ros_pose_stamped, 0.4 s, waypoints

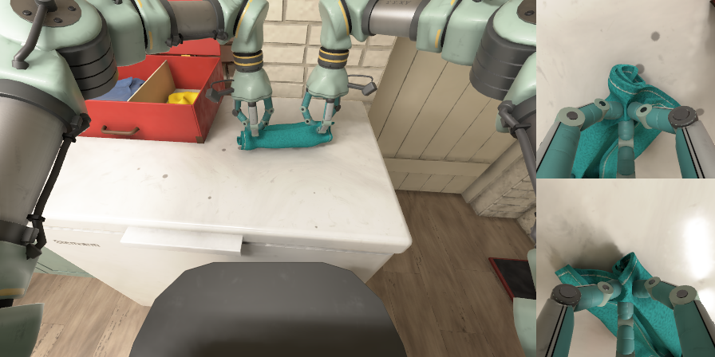R 596 -130 51, -8 2 -100, -56 82 6, 8, tips 0 -12 143, 11 8 143, -10 5 142. L 581 33 52, -7 -4 -100, 44 90 -6, 6, tips 0 10 143, 9 -6 143, -10 -5 144. Base. Head 0 48. Camera 106 0 402, 66 0 -75, 0 -100 0
right_pose: {position: {x: 0.5961, y: -0.1301, z: 0.0512}, orientation: {x: 0.296, y: -0.954, z: -0.023, w: 0.033}}
right_gripper: {position: 0.0083}
right_thumb: {thumb_x: 0.0000, thumb_y: -0.0121, thumb_z: 0.1430}
right_index: {index_x: 0.0106, index_y: 0.0083, index_z: 0.1429}
right_middle: {middle_x: -0.0096, middle_y: 0.0051, middle_z: 0.1424}
left_pose: {position: {x: 0.5815, y: 0.0332, z: 0.0517}, orientation: {x: -0.225, y: -0.974, z: 0.026, w: 0.028}}
left_gripper: {position: 0.0059}
left_thumb: {thumb_x: 0.0000, thumb_y: 0.0101, thumb_z: 0.1429}
left_index: {index_x: 0.0092, index_y: -0.0059, index_z: 0.1431}
left_middle: {middle_x: -0.0104, middle_y: -0.0054, middle_z: 0.1438}
base: {forward: 0.0000, left: 0.0000, turn_left: 0.000}
head: {pan: 0.001, tilt: 0.839}

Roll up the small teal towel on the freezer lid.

right_pose: {position: {x: 0.5890, y: -0.1311, z: 0.0617}, orientation: {x: 0.293, y: -0.956, z: -0.019, w: -0.001}}
right_gripper: {position: 0.0077}
right_thumb: {thumb_x: 0.0000, thumb_y: 0.0051, thumb_z: 0.1321}
right_index: {index_x: -0.0117, index_y: -0.0068, index_z: 0.1256}
right_middle: {middle_x: 0.0134, middle_y: -0.0073, middle_z: 0.1253}
left_pose: {position: {x: 0.5755, y: 0.0351, z: 0.0616}, orientation: {x: -0.224, y: -0.974, z: 0.017, w: -0.004}}
left_gripper: {position: 0.0117}
left_thumb: {thumb_x: 0.0000, thumb_y: -0.0072, thumb_z: 0.1319}
left_index: {index_x: -0.0144, index_y: 0.0083, index_z: 0.1241}
left_middle: {middle_x: 0.0152, middle_y: 0.0092, middle_z: 0.1234}
base: {forward: 0.0001, left: -0.0003, turn_left: 0.000}
